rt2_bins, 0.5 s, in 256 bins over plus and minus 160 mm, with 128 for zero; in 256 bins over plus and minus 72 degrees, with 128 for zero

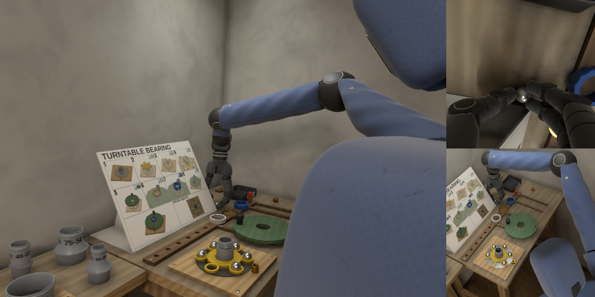R 944 -8 24, -6 7 -100, -69 -73 -1, 14, tips 0 -18 176, 15 18 178, -15 19 178. Base. Camera -158 345 417, 94 -32 -15, -32 -95 4

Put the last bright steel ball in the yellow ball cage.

0 128 128 131 128 128 128 254 128 129 128 128 128 128 128 128 128 128 128 128
